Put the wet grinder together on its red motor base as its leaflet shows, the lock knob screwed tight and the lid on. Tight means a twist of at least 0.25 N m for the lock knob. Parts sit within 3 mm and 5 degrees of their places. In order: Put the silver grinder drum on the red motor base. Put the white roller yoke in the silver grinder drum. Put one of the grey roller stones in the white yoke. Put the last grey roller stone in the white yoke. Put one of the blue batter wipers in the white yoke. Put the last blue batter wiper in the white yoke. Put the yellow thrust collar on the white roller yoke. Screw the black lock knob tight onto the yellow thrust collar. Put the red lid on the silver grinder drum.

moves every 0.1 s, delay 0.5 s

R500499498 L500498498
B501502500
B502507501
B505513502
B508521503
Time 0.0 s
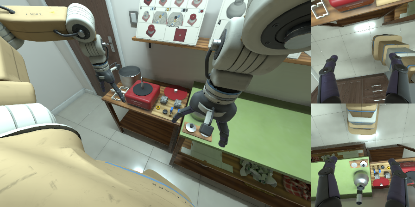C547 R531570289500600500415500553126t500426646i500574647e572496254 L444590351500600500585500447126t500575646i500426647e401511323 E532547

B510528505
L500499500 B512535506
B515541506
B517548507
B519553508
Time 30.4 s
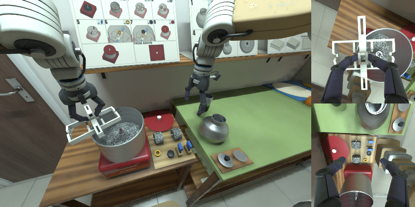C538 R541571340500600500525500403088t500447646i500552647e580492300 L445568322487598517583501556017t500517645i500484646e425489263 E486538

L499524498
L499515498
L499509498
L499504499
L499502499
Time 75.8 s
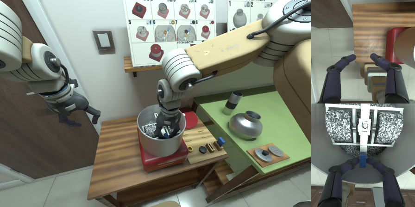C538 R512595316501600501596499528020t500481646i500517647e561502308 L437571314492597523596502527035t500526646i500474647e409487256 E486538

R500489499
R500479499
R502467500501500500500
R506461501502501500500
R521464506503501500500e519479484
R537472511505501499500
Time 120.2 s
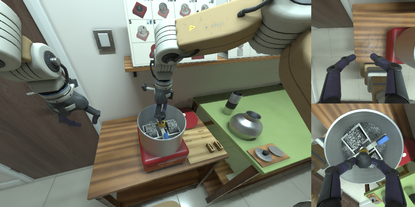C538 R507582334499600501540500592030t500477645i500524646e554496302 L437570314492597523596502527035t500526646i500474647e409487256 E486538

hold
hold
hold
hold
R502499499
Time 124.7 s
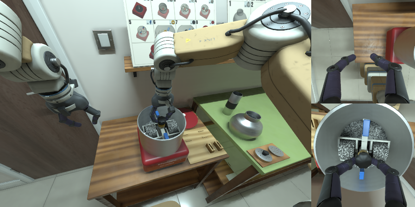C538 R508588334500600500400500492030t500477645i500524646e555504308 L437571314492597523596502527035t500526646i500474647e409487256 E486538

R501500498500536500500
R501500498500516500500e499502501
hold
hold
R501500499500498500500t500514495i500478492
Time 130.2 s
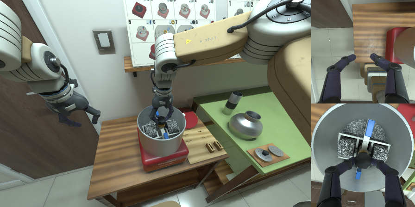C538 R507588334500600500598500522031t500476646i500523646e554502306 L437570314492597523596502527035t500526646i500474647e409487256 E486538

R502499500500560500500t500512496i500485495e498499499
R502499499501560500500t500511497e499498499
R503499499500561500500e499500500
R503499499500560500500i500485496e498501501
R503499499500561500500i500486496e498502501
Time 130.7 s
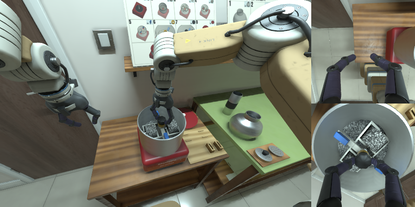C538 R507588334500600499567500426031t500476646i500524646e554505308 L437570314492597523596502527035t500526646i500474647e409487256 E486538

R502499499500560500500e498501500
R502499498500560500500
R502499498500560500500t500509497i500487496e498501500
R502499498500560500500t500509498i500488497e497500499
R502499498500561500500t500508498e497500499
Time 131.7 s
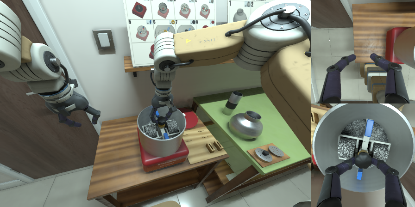C538 R507588334500600501402500482032t500476646i500525647e555504308 L437570314492597523596502527035t500526646i500474647e409487256 E486538

R500499498500556500500
R500499498500537500500i500489497
R500499499500516500500t500509497i500485496
Rt500512497i500483495
Rt500512496
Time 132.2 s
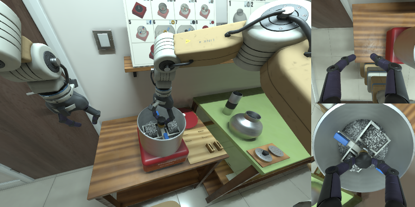C538 R508588334500600500435500576032t500476646i500525647e554505308 L437571314492597523596502527035t500526646i500474647e409487256 E486538

Rt500509497i500488496
R500499498500498500500t500503499i500496499
R500499498500497500500t500499500i500501500
R500498499500496501500t500497500i500503500
R500499499500491501500t500495500i500505500
R501499499500472500500t500494500i500506500
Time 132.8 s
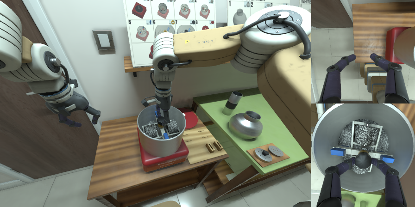C538 R507588334500600500464500593031t500476646i500524646e554506309 L437571314492597523596502527035t500526646i500474647e409487256 E486538

R501499498501453500500i500504500e496491494
R501498498501444500500t500498500
R501498499500441500500
R501499499500441500500
R501499499500440500500e494490492
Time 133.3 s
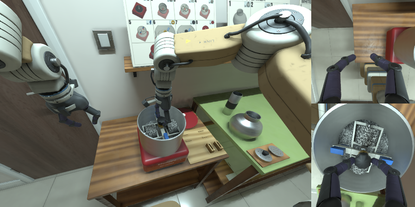C538 R507589334500600500446500584042t500470646i500529646e555506309 L437571314492597523596502527035t500526646i500474647e409487256 E486538

R501499499500441500500
R501498499500441500500e495495495
R500498499500441500500e498501500
R500498499500441500500
R501499499500442500500e498501501
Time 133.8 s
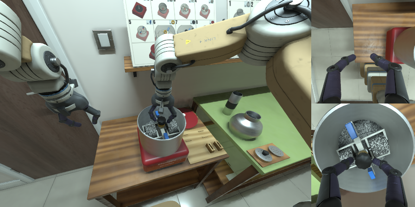C538 R507588334500600500400500498046t500468646i500531646e553500305 L437570314492597523596502527035t500526646i500474647e409487256 E486538

R501499498501441500500e499502501
R501499499500441500500
R500499499500440500500e498502500
R500498499500441500500e499504503
R501499498500440500500e500504503
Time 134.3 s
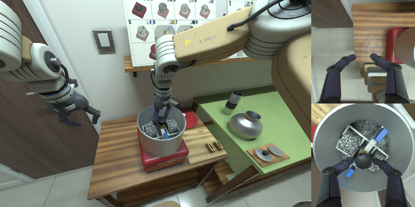C538 R507588334500600500452500412046t500468646i500531646e552498303 L437571314492597523596502527035t500526646i500474647e409487256 E486538

R501499499500440500500
R501499499500440500500e498501500
R500498499501441500500e499502502
R501499499500441501500
R501499499500441500500e498501500
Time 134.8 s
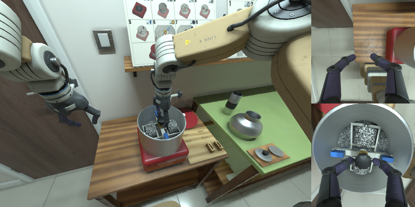C538 R507588334500600500551500414046t500468646i500531646e553498304 L437570314492597523596502527035t500526646i500474647e409487256 E486538

R501499498500440500500e498503501
R500499498500440500500e498503501
R500498499500441500500e498501500
R501499499500441500500
R501499499500445500500
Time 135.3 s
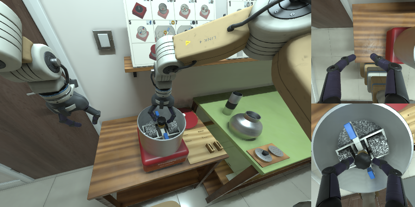C538 R508588334500600500600500502046t500468646i500531646e552498303 L437571314492597523596502527035t500526646i500474647e409487256 E486538

R501499499500465500500
R501498499500486500500
hold
hold
Rt500505500i500495500
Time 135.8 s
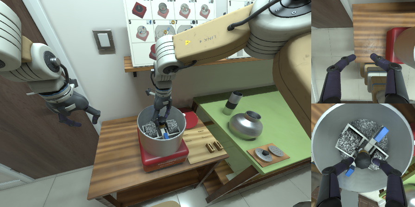C538 R507588334500600500549500587046t500468646i500531646e552497302 L437570314492597523596502527035t500526646i500474647e409487256 E486538

hold
Rt500505500
Rt500504500i500495500
Rt500508498i500489497
Rt500519493i500474490
R500499499500504500500t500522491i500469487
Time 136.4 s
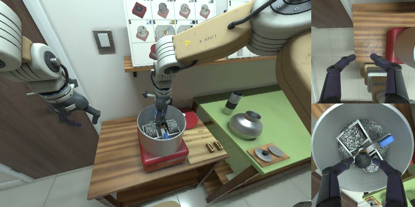C538 R508588334500600500538500592041t500471646i500529646e551496302 L437571314492597523596502527035t500526646i500474647e409487256 E486538

R500499499500523501500t500520493i500473489
R500499499500545501500t500520493i500473489
R500498499500557500500t500519493i500474490
R500499499500561500500
R501499499500560500500t500518494i500475491
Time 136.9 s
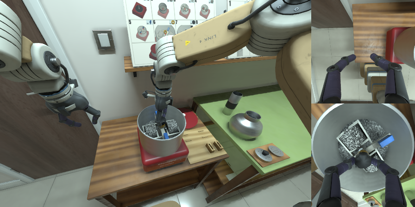C538 R508588334500600500539500592031t500476645i500523646e551496302 L437571314492597523596502527035t500526646i500474647e409487256 E486538

R501498500500559500500
R501499500500560500500i500476491
R501499500500561500500t500517494
R501499500500560500500t500516495i500478492e498506503
R501499499500560499500t500515495i500479493
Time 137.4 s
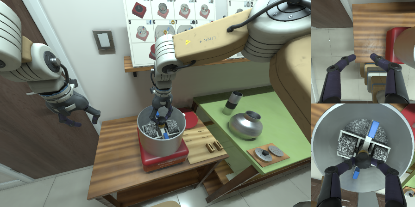C538 R507588334500600500594501533030t500476645i500523646e554501306 L437571314492597523596502527035t500526646i500474647e409487256 E486538

R502499499500561499500e497501500
R502499500500561500500i500480493e498499499
R502499499500561500500t500514496
R502499499500561500500i500481494e498501500
R502499499500560500500e498499499
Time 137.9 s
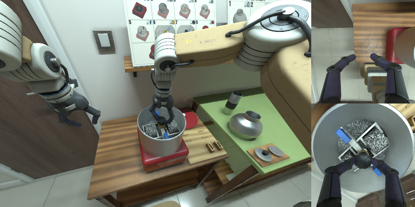C538 R507588334499600500576500435031t500476646i500523646e555505308 L437570314492597523596502527035t500526646i500474647e409487256 E486538

R502499499500559500500e498499499
R502499498500560500500t500512496i500482494e498501501
R502499498500560500500i500484495
R502499498500560500500t500511497i500485495e498502501
R502499498499560500500t500510497e497499498
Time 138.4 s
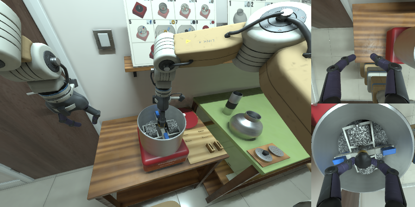C538 R507588334500600500479500402031t500476646i500524646e555504308 L437570314492597523596502527035t500526646i500474647e409487256 E486538

R501499498500560500500
R501499498500560500500e498501500
R501499498500559500500t500511497i500483495e498499499
R501499498500559500500e498500500
R501499498500560500500t500512496i500482494
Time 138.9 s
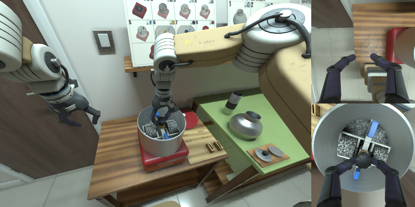C538 R507589334500600500405500469031t500476646i500524646e555505308 L437571314492597523596502527035t500526646i500474647e409487256 E486538

R501499498500556501500e499502501
R500499498500536501500
R500499498500515500500
R500499499500503500500
hold
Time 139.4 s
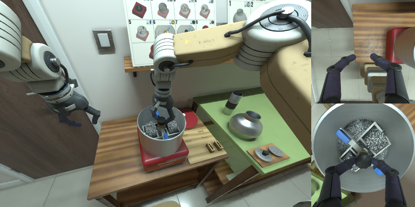C538 R508589334500600500427500568031t500476646i500524646e555506309 L437571314492597523596502527035t500526646i500474647e409487256 E486538

Rt500508497i500487496
R500499499500499500500t500503499i500495499
R500499499500498500500t500499500i500501500
R501499498500495500500t500497500i500503500
R501499498500490500500t500496500i500505500
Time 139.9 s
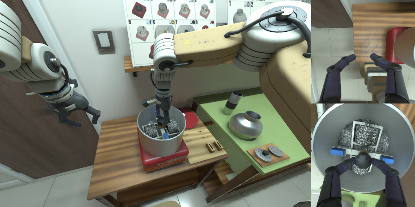C538 R507589334500600500462500592031t500476646i500524646e555505308 L437570314492597523596502527035t500526646i500474647e409487256 E486538

R501499499500473500500t500494500i500506500
R500498499500454500500t500496500i500504500
R500498499500443500500e495490493
R500499498500440500500
R501499498500441500500
R501499499500441500500
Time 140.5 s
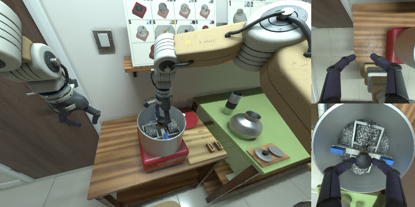C538 R508589334500600500451500587039t500472646i500528646e555504308 L437571314492597523596502527035t500526646i500474647e409487256 E486538

R501499499500441500500
R501498499500442500500e498498498
R501498499500442500500
R500499499500440501500e499501500
R500499499500440500500e499503501
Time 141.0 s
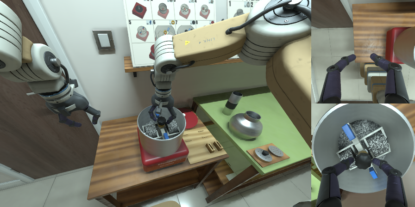C538 R507589334500600500400500506045t500469646i500531646e553500305 L437571314492597523596502527035t500526646i500474647e409487256 E486538

R501499499500441500500
R501498499501440500500e498501500
R501499498501441500500e499502501
R501499498500441500500e499503502
R500499499500441500500e497501501
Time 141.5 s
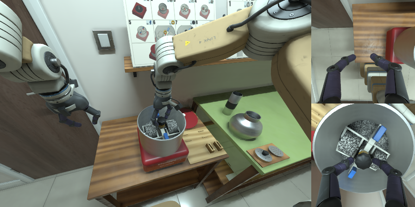C538 R507589334500600500444500417045t500469646i500531646e553499304 L437571314492597523596502527035t500526646i500474647e409487256 E486538

R500499499500441500500e498502501
R501499499500440500500e499503501
R501498499500440500500
R500498499500440500500e498501500
R500498499501440500500e499502502
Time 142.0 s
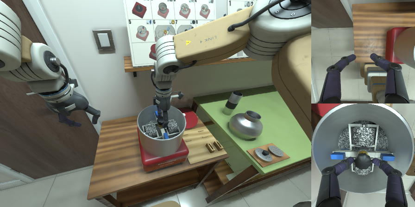C538 R508589334500600500543500410045t500469646i500531646e553498304 L437570314492597523596502527035t500526646i500474647e409487256 E486538

R501499499500441501500
R501499499500441500500e499501500
R501499498500441500500e499503501
R501499499500441500500
R501499499500445500500
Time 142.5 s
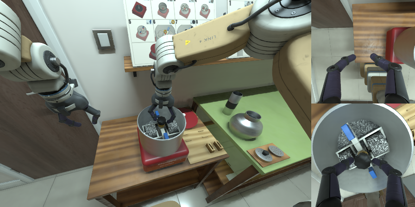C538 R507588334500600500600500493045t500469646i500531646e552498304 L437570314492597523596502527035t500526646i500474647e409487256 E486538

R500499499500464500500
R500499498500485500500
hold
R501499499
Rt500504500i500496500
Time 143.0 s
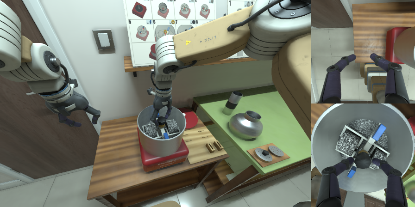C538 R508588334500600500556500583045t500469646i500531646e552497302 L437570314492597523596502527035t500526646i500474647e409487256 E486538

hold
Rt500505500i500496500
Rt500504500i500496500
Rt500501500i500499500
Rt500508498i500488497
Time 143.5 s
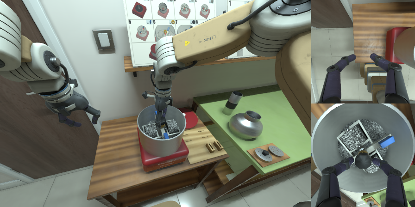C538 R507588334500600500536500593045t500469646i500531646e551496302 L437570314492597523596502527035t500526646i500474647e409487256 E486538

Rt500519493i500473490
Rt500528488i500461481
R501498499500504500500t500526489i500464483
R501498499500524500500t500525490i500466484
R501498499500546500500t500523491i500469486
R501498499501558500500t500521492i500472488
R501498499501560500500t500519493i500473489
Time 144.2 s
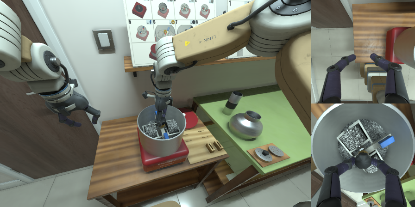C538 R507589334500600500537500593030t500476645i500523645e551496302 L437570314492597523596502527035t500526646i500474647e409487256 E486538

R501498499500560500500i500475490
R501498499500559501500t500518494i500475491
R501498499500560500500i500476491
R501498499500560500500
R501499500500560500500t500517494i500477491e498507504
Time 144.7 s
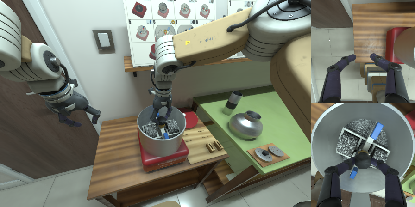C538 R507589334500600500590500544030t500476645i500523646e553500305 L437570314492597523596502527035t500526646i500474647e409487256 E486538

R501499500500559500500t500516495i500478492e498502501
R501498499500560500500i500479493e497500500
R502498499500561500500t500515495i500480493e498500500
R502499499500561500500e498501500
R502499499500561500500t500514496i500481494e498502500
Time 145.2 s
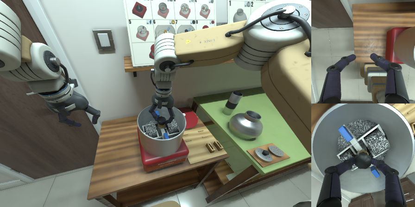C538 R507589334499600500583500444030t500476645i500523646e555505308 L437570314492597523596502527035t500526646i500474647e409487256 E486538

R502499499500560500500t500513496i500482494e497501500
R502498499500560500500e497501500
R502499499500561500500t500512496i500483494e497500500
R502499499500560500500e498501500
R502499498500559500500t500511497i500483495e498502501
